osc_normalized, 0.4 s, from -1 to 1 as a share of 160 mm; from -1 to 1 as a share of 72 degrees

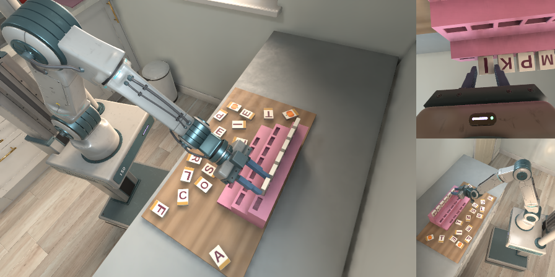R 676 -43 150, 84 -20 -50, 24 97 1, 40. Base. Camera 670 -281 718, -26 50 -83, 95 30 -11

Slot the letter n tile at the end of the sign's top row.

[-0.157, 0.056, 0.048, 0.107, 0.065, -0.021, 0.28, 0.000, 0.000, 0.000]
